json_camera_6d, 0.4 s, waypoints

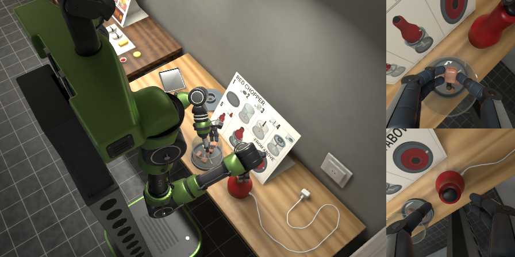R 191 165 1402, 4 57 82, 7 81 -58, 71, tips 0 -45 146, 12 44 147, -12 44 147. L 85 62 1519, 37 60 71, -27 80 -54, 19, tips 0 18 145, 12 -18 147, -12 -18 146. Base. Camera 2217, -4 -57 -82
{"right": {"position": [0.191, 0.165, 1.402], "rotation": [0.997, -0.080, 0.009, 0.071, 0.815, -0.575], "gripper": 0.071, "thumb": [0.000, -0.045, 0.146], "index": [0.012, 0.044, 0.147], "middle": [-0.012, 0.044, 0.147]}, "left": {"position": [0.085, 0.062, 1.519], "rotation": [0.890, -0.006, -0.455, -0.271, 0.797, -0.540], "gripper": 0.019, "thumb": [0.000, 0.018, 0.145], "index": [0.012, -0.018, 0.147], "middle": [-0.012, -0.018, 0.146]}, "base": [0.000, 0.000, 0.000]}

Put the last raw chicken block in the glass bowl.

{"right": {"position": [0.191, 0.165, 1.402], "rotation": [0.997, -0.080, 0.009, 0.071, 0.815, -0.576], "gripper": 0.072, "thumb": [0.000, -0.045, 0.146], "index": [0.012, 0.044, 0.146], "middle": [-0.012, 0.044, 0.146]}, "left": {"position": [0.088, 0.091, 1.558], "rotation": [0.878, 0.029, -0.478, -0.315, 0.786, -0.532], "gripper": 0.005, "thumb": [0.000, 0.009, 0.142], "index": [0.012, -0.009, 0.144], "middle": [-0.012, -0.010, 0.144]}, "base": [0.000, 0.000, 0.000]}
